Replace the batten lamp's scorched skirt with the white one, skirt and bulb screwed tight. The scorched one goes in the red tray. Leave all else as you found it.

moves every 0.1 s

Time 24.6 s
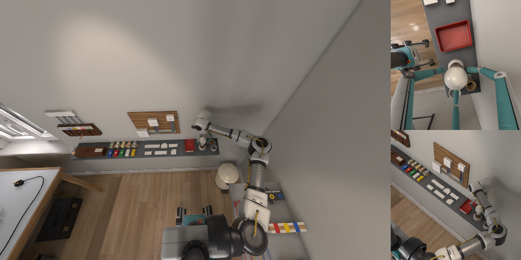C554 R517734390500600500570500572066t500460700i534520699m466520700e585652329

R499499499500546500500
R499499498500525500500
R499499499
hold
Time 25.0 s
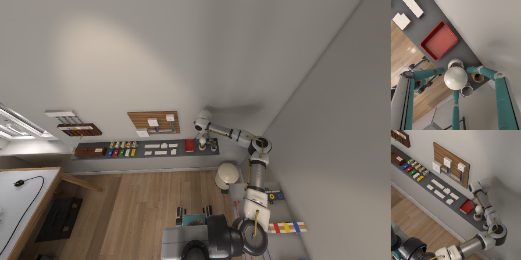C554 R517734390500600500592500538066t500460700i534520699m466520700e585652329

hold
hold
Rt500505500i496498500m504497500
hold
Rt500505500i496498500m505497500
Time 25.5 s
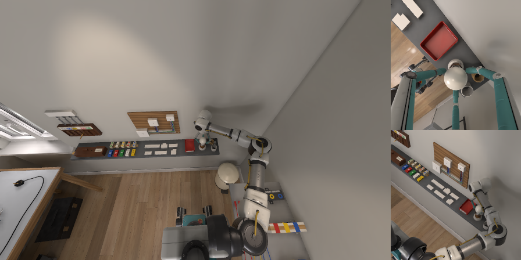C554 R517734390500600500593500538058t500465700i531518700m469518700e585652329

Rt500505500i496497500m505497500
Rt500501500i496497500m501500500
Rt500506498i493496498m507496498
Rt500516496i481489495m520488494
Rt500526493i469483490m532481489
R499498498501488500500t500528492i467481488m534480488
R499498498501466500500e502500499
